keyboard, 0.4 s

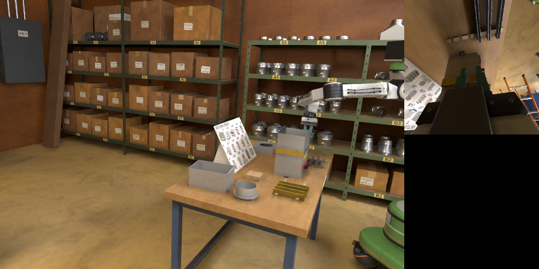R 694 412 1847, -16 94 -30, 88 0 -47, 22. Base. Camera 604, 1 22 97, 100 -4 0

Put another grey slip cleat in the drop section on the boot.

> d35 f77 w8
